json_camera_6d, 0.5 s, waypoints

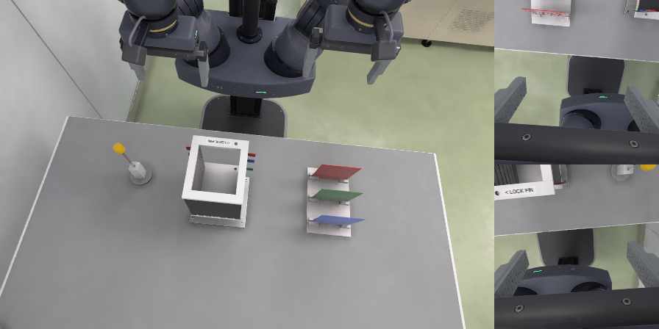R -140 -167 562, -4 39 92, -99 -10 0, 110. L 170 -169 550, -4 39 92, -99 -11 0, 110. Base. Camera 1665, 4 -39 -92
{"right": {"position": [-0.140, -0.167, 0.562], "rotation": [-0.094, 0.915, -0.392, -0.995, -0.103, -0.003], "gripper": 0.110}, "left": {"position": [0.170, -0.169, 0.550], "rotation": [-0.096, 0.915, -0.392, -0.994, -0.105, -0.003], "gripper": 0.110}, "base": [0.000, 0.000, 0.000]}

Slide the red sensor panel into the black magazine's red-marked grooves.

{"right": {"position": [-0.138, -0.160, 0.562], "rotation": [-0.095, 0.917, -0.387, -0.994, -0.105, -0.005], "gripper": 0.110}, "left": {"position": [0.173, -0.162, 0.551], "rotation": [-0.095, 0.917, -0.387, -0.994, -0.105, -0.005], "gripper": 0.110}, "base": [-0.011, -0.006, -0.003]}
